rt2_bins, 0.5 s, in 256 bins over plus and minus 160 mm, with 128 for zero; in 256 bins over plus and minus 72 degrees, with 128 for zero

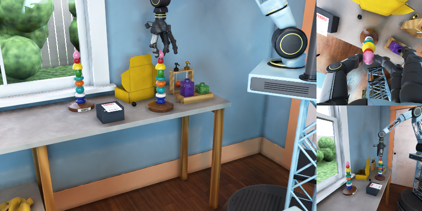R 702 -3 321, 0 0 -100, -22 -98 0, 29, tips 0 -29 176, 30 97 176, 0 23 178, -30 95 176. Camera -100 1554 666, 44 -83 -35, -89 -46 -1

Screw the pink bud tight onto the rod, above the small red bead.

0 127 129 129 128 128 40 231 128 128 128 128 128 128 128 128 128 128 128 128
